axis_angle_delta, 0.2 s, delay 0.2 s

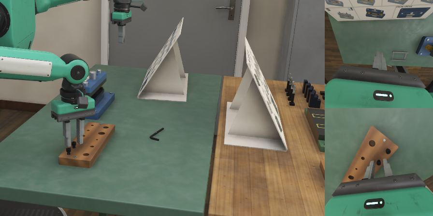R 396 -492 44, 0 0 -100, -82 -58 0, 26. L 481 262 182, 0 0 -100, -30 -96 0, 0. Base. Camera 589 -1694 582, 4 94 -34, 100 -2 5

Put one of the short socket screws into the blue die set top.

right position: 0.0 0.0 0.0; gripper: 0.0
left position: 0.0 0.0 0.0
